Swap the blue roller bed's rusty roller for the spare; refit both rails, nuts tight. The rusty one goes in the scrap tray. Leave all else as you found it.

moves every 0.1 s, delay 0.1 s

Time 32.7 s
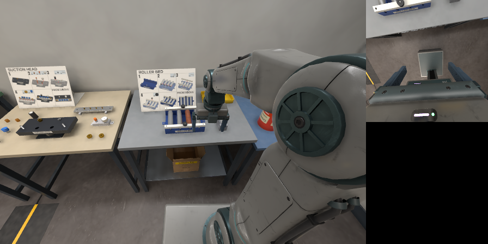C545 R528616352500600499600500500110e537521273

hold
B505500500
B517500500
B532500500
B546500500
B554500500
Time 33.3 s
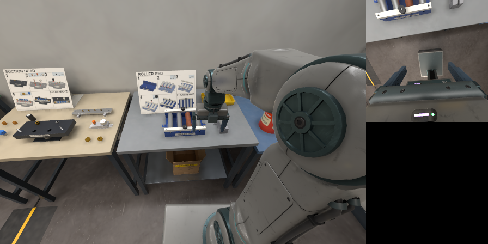C545 R527616353500600500600500500110e537521273

B557500500
B554500500
B545500500
B532500500
B515500500
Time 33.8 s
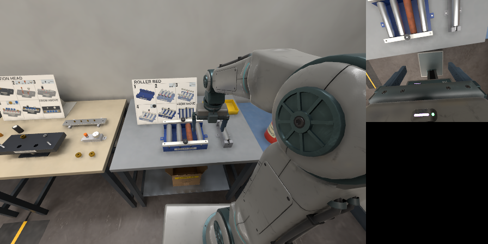C545 R527617352500600499600500500110e537521270

hold
hold
hold
hold
hold
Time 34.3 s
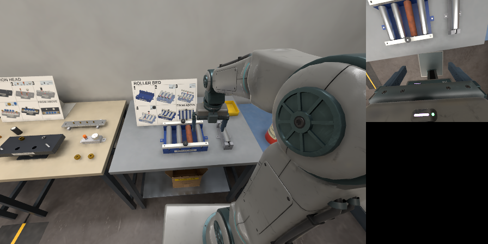C545 R527617352500600499600500500110e537521273

hold
R495506503500512500460
R490513507500526500460
R484521512500541500460
R481526515500552500480
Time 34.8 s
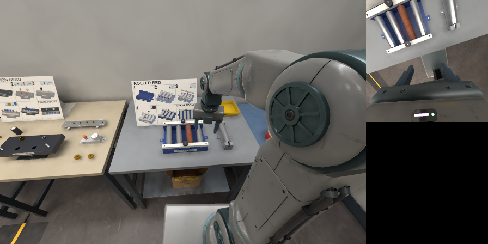C545 R525620354500600499597500475070e536521276

R478529516500557500500
R478530515501558500500
R478530515501559501500
R478530515501559501500
R478531516500558501500
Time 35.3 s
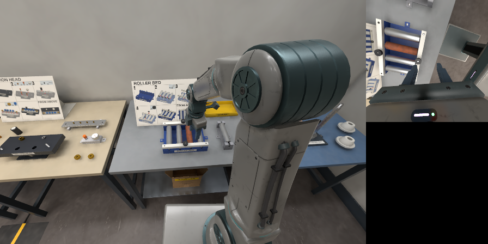C545 R512637363500600499517499401050e529526295

R479532515500556500500
R482528512500547500500
R487521509501535500500
R493511505501520500500
hold
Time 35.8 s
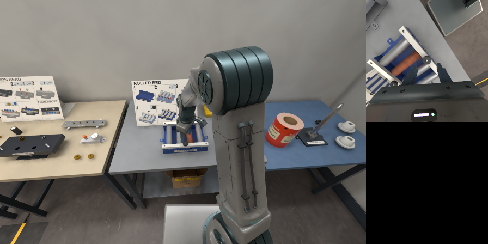C545 R505650369500600499447500415050e521531305

R500500500
hold
hold
hold
R501509500
R501519499
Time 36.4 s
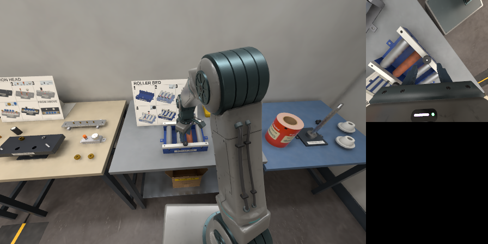C545 R504650369500600500445500416050e520532306

R500527499500500501500
R500529500
R501524500
R500516500
R500508500
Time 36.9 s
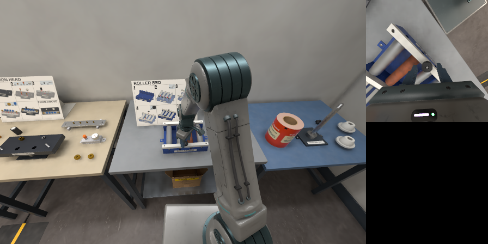C545 R505664369500600500445500416050e517537314

hold
R500501500
R500500500500500500460
R500500500500500500460
R500500500500500500465
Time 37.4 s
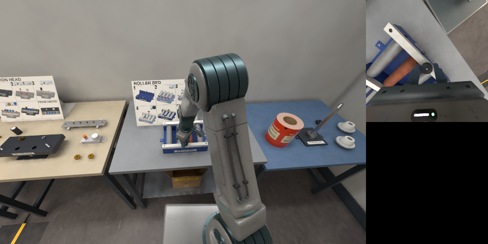C545 R505665369500600500445500416029e517537315

hold
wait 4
R500500500500477500500
R500500500500455499500
R501499500501444499500
R501499500501444500500
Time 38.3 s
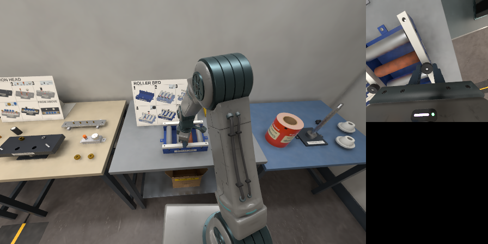C545 R504665369500600500495500400029e521537316

R501499500501444500500
R500499500501444500500
R500499500501444500500
R500499500501444500500
R500499500501443500500
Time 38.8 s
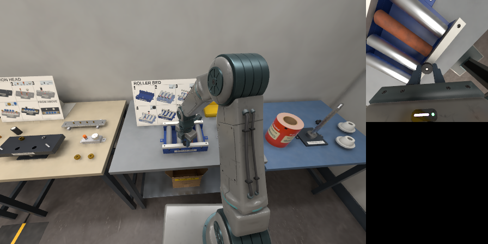C545 R505665369500600499582500443029e529537318

R500499500501443500500e520502506
R501499500501444500500
R501499500501444500500
R501499500501444500500
R501499500500444500500
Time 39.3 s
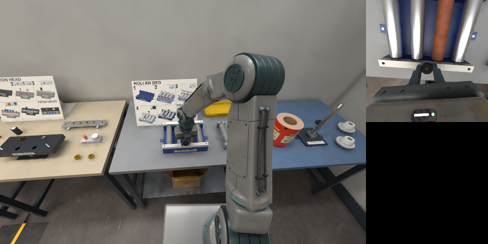C545 R505665369500600500595500533029e537539321

R501499500500444499500
R501499500500444499500e521508507
R501499500501444499500
R501499500501444499500
R501499500501444499500
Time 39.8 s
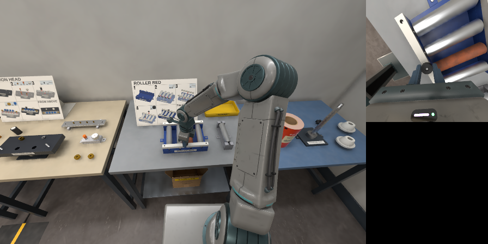C545 R504664369500600500521500598029e547542324

R501499500501444499500
R501499500501444499500
R501499500501444500500e523514509
R501499500500443500500
R501499500500443500500
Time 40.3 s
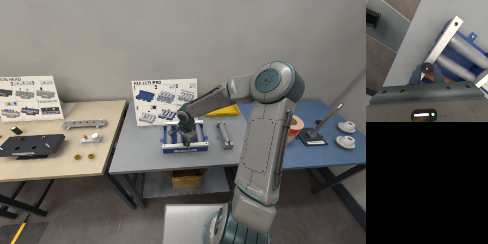C545 R505665369500600500427500569029e558548328

R501499500501444500500
R501499500501448500500
R501499500500467500500
R501499500500487500500
hold
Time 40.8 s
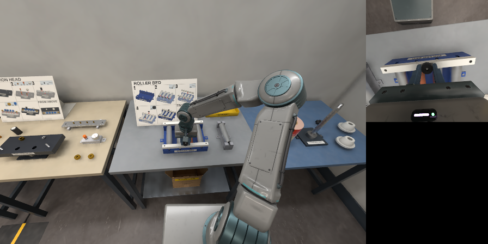C545 R504665369500600500400500494029e568555332

hold
R501499500500503500516
R501499500500508500500
R501500500500528500500e492493496
R500501499500548500500
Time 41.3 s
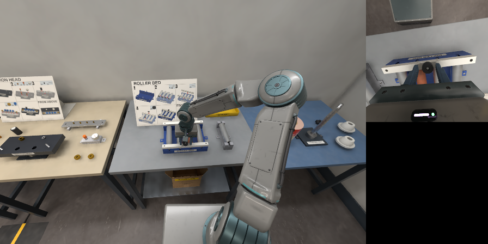C545 R505664369500600500401500511045e566554332

R499500499500559500500
R499499500500561501500
R500500500500561501500
R500500500500561500500e479487493
R500500500499560500500
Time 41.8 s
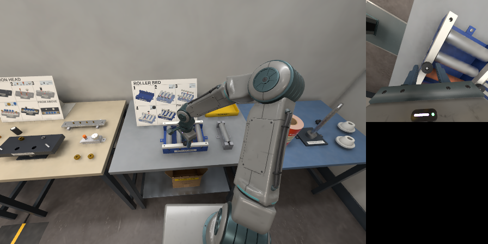C545 R505664369500600500464500593045e554546327

R500500500499560501500
R500499500500561501500
R500499499500561500500
R500500500500560500500
R500500500500560500500
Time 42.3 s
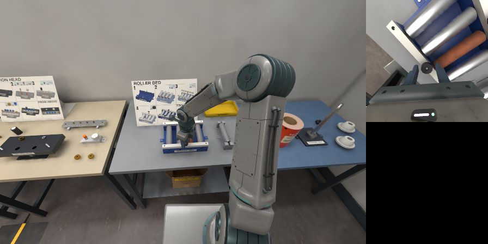C545 R505665369500600500567500574045e543540323

R500500500500561501500
R500499499500561501500
R500500500499560501500
R500500500499560500500e484498495
R500500500499560500500
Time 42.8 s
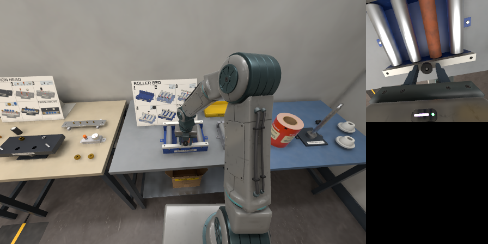C545 R505664369500600500596500473045e532538319

R500500500500561500500
R499500500500561501500
R500500500500560501500
R501500500500560500500
R500500499500560500500
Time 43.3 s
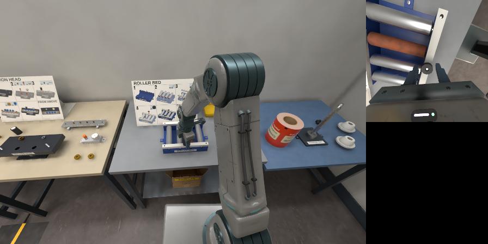C545 R505664369499600500529500404045e525537317

R499500499500560500500
R500500500499557500500
R500500500500536500500
R500500500500513500500
R501499500500502500500
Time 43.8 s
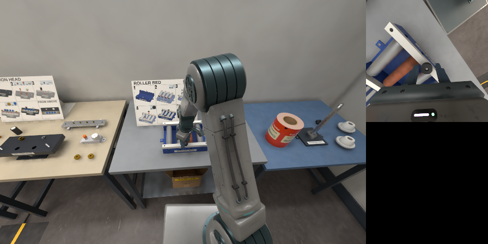C545 R504664369500600500446500416045e516537314

hold
R500500500500499500460
R500500500500498500460e505499502
R500500500500493500472
R500500500500473500500
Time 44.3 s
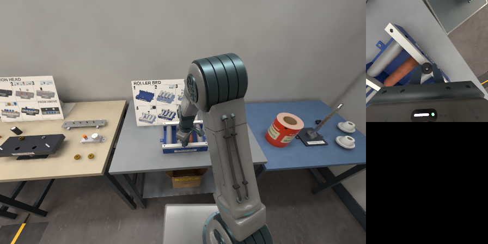C545 R505664369500600500449500414027e517537314

R500500500500452500500
R500500500501441500500
R500500500501439500500
R500500500501439500500
R500500500501440500500
